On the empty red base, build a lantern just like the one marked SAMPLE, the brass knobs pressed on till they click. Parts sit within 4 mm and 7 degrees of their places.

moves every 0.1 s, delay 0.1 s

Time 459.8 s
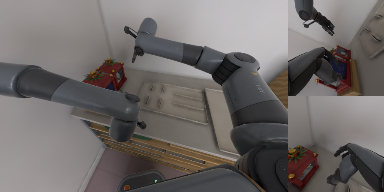C546 R483566406460591508520500598046t517503624i527589625m506543575r487540566e569540323 L465592332453576544492546412017t517477624i525431625m506456575r487460567e406524293

R508500500500501500500 L505500502500501500500 B500500514
R512500500500502500500 L508500502500502500500 B500500515
R516500501500503500500 L510500503500503500500 B500500516
R519500501500503500500 L511499503500503500500 B500500517
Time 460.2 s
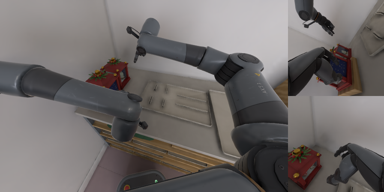C546 R487567406460591509522500598046t517503624i527589625m506543575r487540566e572540322 L467592332454576545490546412017t517477624i525431625m506456575r487460567e408524294

R521500500500503500500 L512500503500503500500 B500500519
R523500500500503499500e514496494 L513500503500504500500 B500500521
R524499500500504499500 L514500503500504500500 B500500522
R525499500500504500500 L516500502500504500500 B500500523
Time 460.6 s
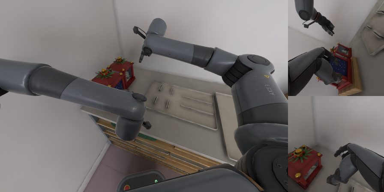C546 R496567407461592511527500596046t517503624i527589625m506543575r487540566e578540319 L472592334456576547486546412017t517477624i525431625m506456575r487460567e410524295

R527500499500504500500 L517500503500504500500 B500500523
R529500499500504500500 L518499503500505500500 B500500523
R530500498500505500500 L518499503500505499500 B500500523
R530500497500505500500 L518500502500505499500 B500500524
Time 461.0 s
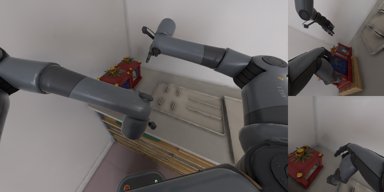C546 R508567407462592513533500594046t517503624i527589625m506543575r487540566e586539316 L480592335459576550480546413017t517477624i525431625m506456575r487460567e415525297

R529500497500504500500e517496488 L517500502500505500500 B500500524
R529500497500504500500e517495487 L518500502500505500500 B500500523
R529500496499505500500e516497487 L518500502500504500500 B500500522
R529500495499505500500e514495487 L518500501500504500500 B500500521
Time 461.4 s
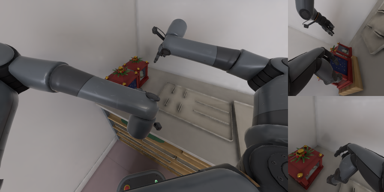C546 R521567406463591516539500592046t517503624i527589625m506543575r487540566e594538310 L488592336463577553474546415017t517477624i525431625m506456575r487460567e420525299

R528500495500505500500e514497487 L518500500500505500500 B500500519
R526499495500504500500e513496487 L516499500500505500500 B500500518
R525499495500504499500 L516499500500504500500 B500500517
R523500495500503499500 L514500500500503500500 B500500515
